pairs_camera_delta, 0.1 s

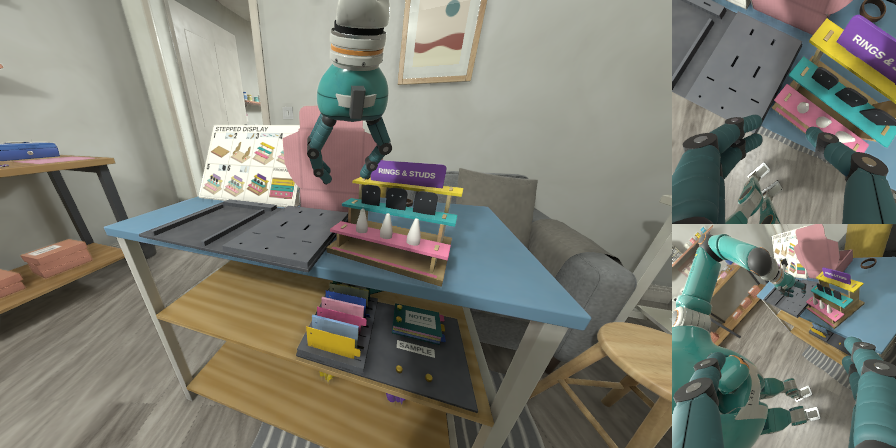R 262 -159 -34, -64 29 72, 77 21 60, 126, tips 0 -75 146, 12 74 147, -12 74 147. L 17 -88 368, -4 67 74, 100 -3 8, 48, tips 0 33 145, 12 -32 147, -12 -32 147. Base. Head 46 23. Camera 251, 0 -92 -40

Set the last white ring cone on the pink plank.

done
